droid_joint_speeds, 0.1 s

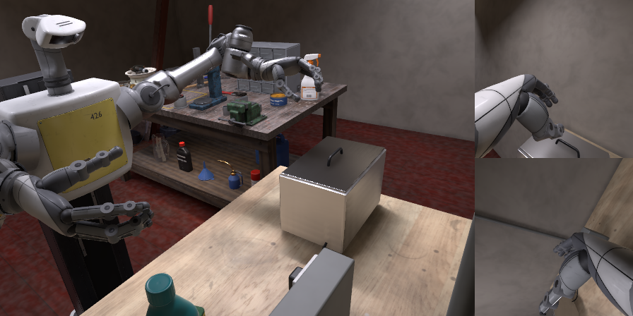R joints 37 41 -1 135 48 -72 137, 623 -187 1229, 39 91 10, 85 -32 -42, 104, tips 9 -10 133, 25 112 135, 7 113 135, -11 113 131. L joints 27 102 -2 128 -136 60 -62, 594 383 1202, 78 -29 -55, -56 -71 -42, 46, tips 14 -20 134, 25 -82 135, 6 -83 135, -11 -85 131. Torso joints 657. Camera 1032 -410 1467, -59 67 -45, 77 63 -8

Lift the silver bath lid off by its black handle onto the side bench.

[0.00, 0.00, 0.00, 0.00, 0.00, 0.00, 0.00, 0.00, 0.000, 0.000, 0.000, 0.000, 0.000, 0.000, 0.000, 0.000, 0.000, 0.000, 0.000, 0.000, 0.36, -0.17, -0.43, -0.11, 0.16, -0.10, -1.25, 0.53, 0.000, 0.000, 0.000, 0.000, 0.000, 0.000, 0.000, 0.000, 0.000, 0.000, 0.000, 0.000, 0.000]
